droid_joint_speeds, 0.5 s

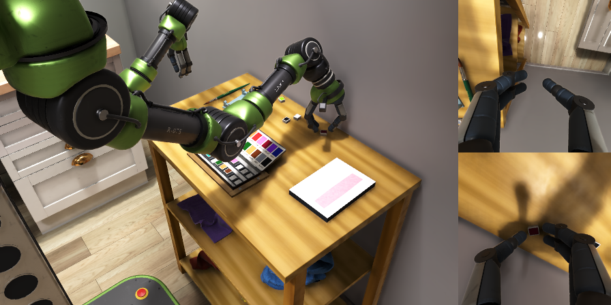R joints -13 44 60 -35 -85 -119, 741 -139 31, 0 0 -100, -62 78 0, 25, tips 0 -22 145, 12 21 146, -12 21 147. L joints 10 26 97 -42 -109 -119, 582 382 62, 0 0 -100, 0 100 0, 25, tips 0 22 145, 12 -20 146, -12 -20 146. Torso joints 563. Base. Camera -32 -770 771, 43 63 -65, 79 -61 -6

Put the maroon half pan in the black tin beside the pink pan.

[0.00, -0.01, -0.02, 0.00, 0.02, 0.01, 0.80, 0.000, 0.000, 0.000, 0.000, 0.000, 0.000, 0.000, 0.000, 0.000, 0.00, 0.00, 0.00, 0.00, 0.00, 0.00, 0.80, 0.000, 0.000, 0.000, 0.000, 0.000, 0.000, 0.000, 0.000, 0.000, 0.000, 0.000, 0.000, 0.000]
